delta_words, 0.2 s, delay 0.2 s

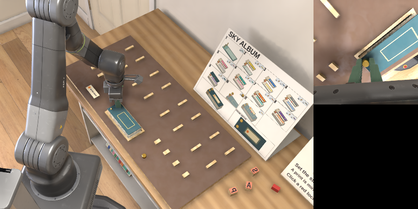R -150 1143 869, 0 100 0, 2 0 -100, 15. Base. Camera 1208, 0 80 60, 100 0 0

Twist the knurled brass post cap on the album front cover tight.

R right 0 cw 51 close 6 B500500500
